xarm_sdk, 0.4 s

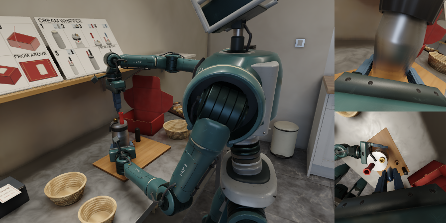R 542 -152 273, -1 0 -100, 80 -60 0, 17. L 527 -123 82, 52 -85 -10, -85 -52 1, 77. Base. Camera 25 696 598, 29 -89 -35, -95 -30 -3
right.set_servo_cartesian([542.1, -151.8, 273.5, -179.8, 0.5, 52.8])
right.set_gripper_position(130)
left.set_servo_cartesian([527.5, -123.4, 81.7, 175.0, -84.3, -53.5])
left.set_gripper_position(598)
base.move(0.0, 0.0, 0.0)

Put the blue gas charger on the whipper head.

right.set_servo_cartesian([540.1, -132.3, 271.9, -179.9, 0.4, 52.8])
right.set_gripper_position(72)
left.set_servo_cartesian([527.6, -123.4, 82.9, 172.5, -84.4, -51.0])
left.set_gripper_position(492)
base.move(-0.2, -0.1, 0.0)
